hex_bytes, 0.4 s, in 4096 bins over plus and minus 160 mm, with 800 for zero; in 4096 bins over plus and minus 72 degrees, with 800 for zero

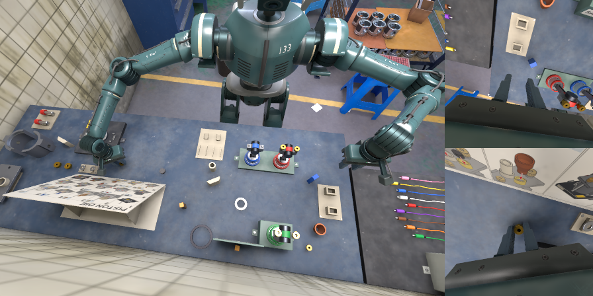R -505 855 318, 0 100 1, -94 1 -35, 19. L 407 664 226, 1 100 1, -99 1 13, 32. Base. Camera 1697, -3 91 41, 100 4 0

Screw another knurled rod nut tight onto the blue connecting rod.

8457D36658007FF7D5DCE800800800800800800B65800800800
